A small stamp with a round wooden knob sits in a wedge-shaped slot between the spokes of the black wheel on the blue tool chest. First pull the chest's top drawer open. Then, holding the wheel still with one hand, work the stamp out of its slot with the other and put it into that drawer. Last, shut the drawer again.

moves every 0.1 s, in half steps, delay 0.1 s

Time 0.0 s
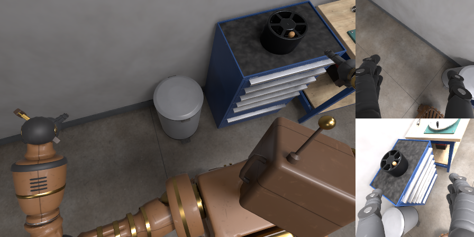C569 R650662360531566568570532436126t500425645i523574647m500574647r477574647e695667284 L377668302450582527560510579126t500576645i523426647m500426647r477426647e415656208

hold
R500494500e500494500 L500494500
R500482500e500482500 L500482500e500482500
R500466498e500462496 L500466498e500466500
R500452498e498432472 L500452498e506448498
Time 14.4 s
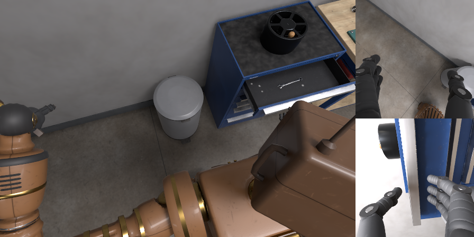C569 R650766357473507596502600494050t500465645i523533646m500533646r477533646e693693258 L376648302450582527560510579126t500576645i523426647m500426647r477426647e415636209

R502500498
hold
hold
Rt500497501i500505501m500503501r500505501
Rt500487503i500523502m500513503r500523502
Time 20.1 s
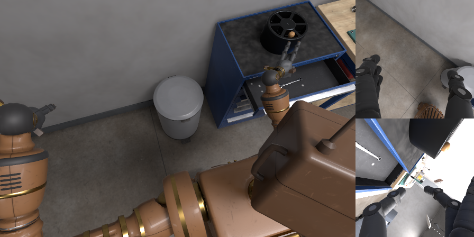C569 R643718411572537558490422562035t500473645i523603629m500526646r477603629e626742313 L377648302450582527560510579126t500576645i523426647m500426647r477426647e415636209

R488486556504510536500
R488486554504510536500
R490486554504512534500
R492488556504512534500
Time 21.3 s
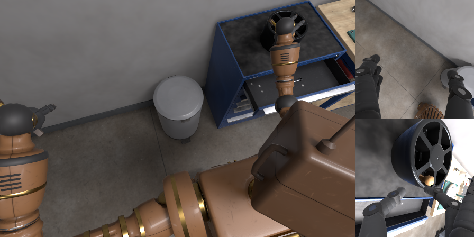C569 R634711448538579548563440548035t500473645i523603629m500526646r477603629e620708348 L377648302450582527560510579126t500576645i523426647m500426647r477426647e415636208

R488486548506510534500
R488486546506510534500
R488488544504510534500
R492488536504508530500
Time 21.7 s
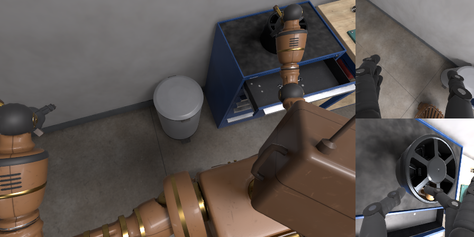C569 R631708458521585548580457541035t500473645i523603629m500526646r477603629e620694354 L376648302450582527560510579126t500576645i523426647m500426647r477426647e415636209

R494490526504506522500
R496494516502504514500
R498498506502502506500
hold
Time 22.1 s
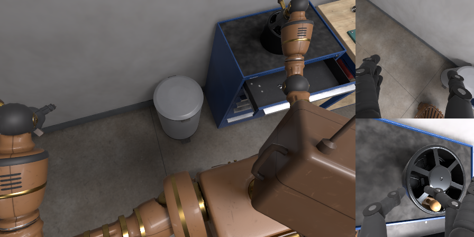C569 R630707464511587549588469537035t500473645i523603629m500526646r477603629e620688356 L376648302450582527560510579126t500576645i523426647m500426647r477426647e415636209

hold
hold
hold
hold
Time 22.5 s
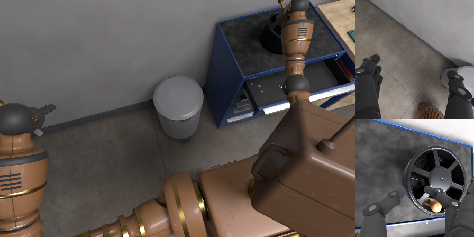C569 R629707464511586549588469536035t500473645i523603629m500526646r477603629e620689356 L376648302450582527560510579126t500576645i523426647m500426647r477426647e415636209

hold
R504496496
L500498498
R498500502 L500500500
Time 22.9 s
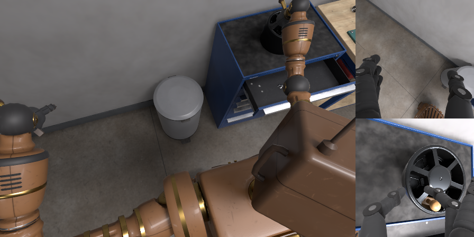C569 R631706463511586549588468536035t500473645i523603629m500526646r477603629e621689355 L377648302450582527560510579126t500576645i523426647m500426647r477426647e415636209

hold
R498504502
R498520500
R500538500
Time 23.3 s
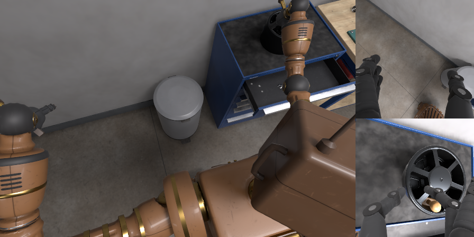C569 R630708464511586549588468536035t500473645i523603629m500526646r477603629e620689355 L376648302450582527560510579126t500576645i523426647m500426647r477426647e415636209

R500546502
R500546502
R498542502
R498534500
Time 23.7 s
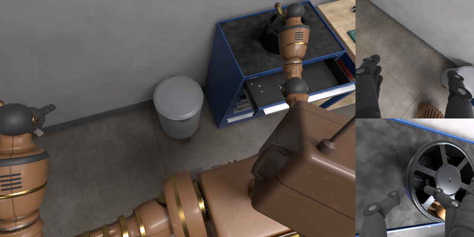C569 R629718464511586549588469536035t500473645i523603629m500526646r477603629e620694354 L377648302450582527560510579126t500576645i523426647m500426647r477426647e415636209

R500528500
R500522500
R500512500
R500504500
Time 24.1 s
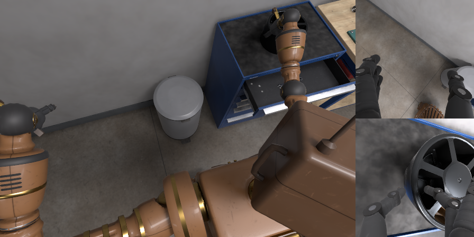C569 R629723464511586549588468536035t500473645i523603629m500526646r477603629e620696353 L377648302450582527560510579126t500576645i523426647m500426647r477426647e415636209

hold
Rt500504500m500496500
hold
Rm500496500
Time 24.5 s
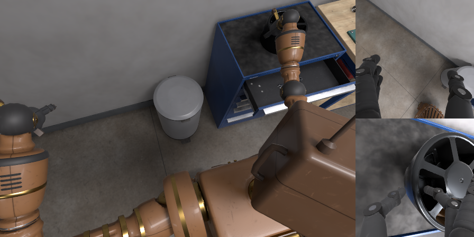C569 R629724465511586549588468536031t500475645i523603629m500524646r477603629e620696353 L377648302450582527560510579126t500576645i523426647m500426647r477426647e415636209

Rt500504500m500496500
Rt500504500m500496500
Rt500504500m500496500
Rt500504500m500496500
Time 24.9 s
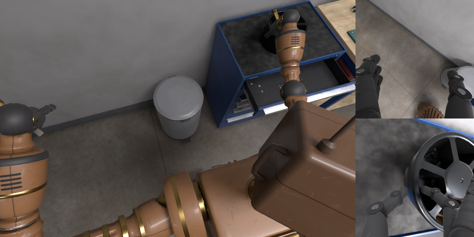C569 R629724465511586549588468536022t500479644i523603629m500519646r477603629e620696353 L377648302450582527560510579126t500576645i523426647m500426647r477426647e415636209

Rt500504500m500496500
Rt500504500m500496500
Rt500504500m500496500
R500500498t500504500m500496500
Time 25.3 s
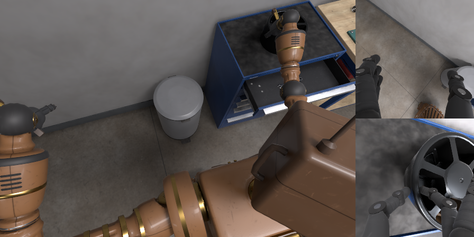C569 R629724465511586549588468536015t500483644i523603629m500515646r477603629e620696353 L377648302450582527560510579126t500576645i523426647m500426647r477426647e415636209

Rt500504500m500501500
Rt500506498i500499501m500489496r500499501
Rt500517492i500497503m500472485r500497503
Rt500526485i500494505m500458472r500494505
Rt500527484i500492506m500458470r500492506
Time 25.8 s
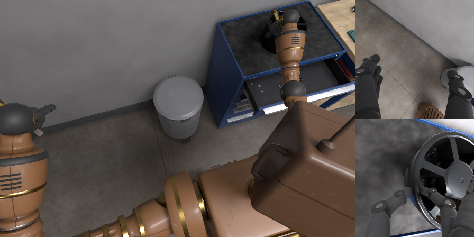C569 R629724464511586549588469536010t500486644i523601631m500513646r477601631e620696353 L377648302450582527560510579126t500576645i523426647m500426647r477426647e415636209

R498494496t500527484i500493505m500457470r500493505
R492488490i500494505r500494505
R480486482498500498500i500493504r500493504
R466486472496502498500i500493504r500493504
